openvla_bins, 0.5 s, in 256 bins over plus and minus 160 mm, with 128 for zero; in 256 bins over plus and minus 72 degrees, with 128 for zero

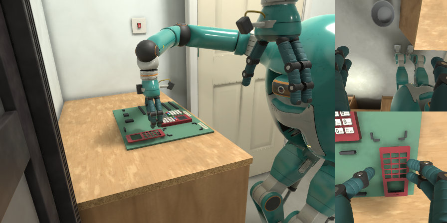R -51 31 782, 6 94 32, 33 29 -90, 51, tips 0 -35 145, 12 33 146, -12 33 146. L 203 -50 443, 5 94 34, -31 -31 90, 126, tips 0 75 145, 12 -74 147, -12 -74 147. Base. Camera 354, -5 -94 -33

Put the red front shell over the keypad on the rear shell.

124 137 121 128 128 128 103 128 128 128 128 128 128 128 128 128 128 128 128 128 128 128 255 128 128 128 128 128 128 128 128 128 128 128 128
